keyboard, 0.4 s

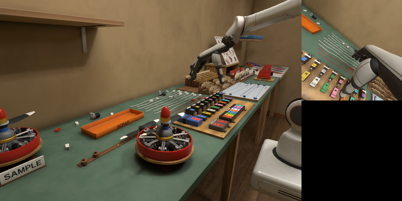R 297 188 1006, 0 100 0, -80 0 59, 136, tips 21 -16 175, 30 148 177, 6 149 178, -18 150 173, -40 147 146. Base. Camera 334, 0 29 96, 100 -1 0

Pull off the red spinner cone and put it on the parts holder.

> d1 w1 B 6 12 -1.6
